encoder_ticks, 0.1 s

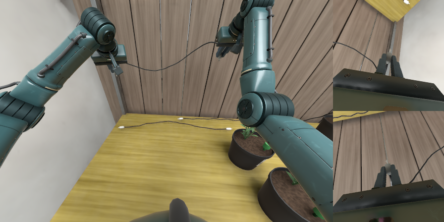R joints 89 -5 5 52 -4 -96 -4, 712 -194 467, 71 6 -70, -9 100 0, 14. L joints 89 37 -54 92 42 -107 57, 601 277 417, 66 30 -68, -42 91 0, 14. Torso joints 402. Base. Camera 117 8 547, 82 7 -58, 9 -100 0
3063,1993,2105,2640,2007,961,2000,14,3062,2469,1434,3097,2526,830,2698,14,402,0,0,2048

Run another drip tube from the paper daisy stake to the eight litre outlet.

3063,1993,2105,2641,2008,961,2000,0,3062,2468,1433,3097,2526,829,2699,0,402,-6,-18,2051
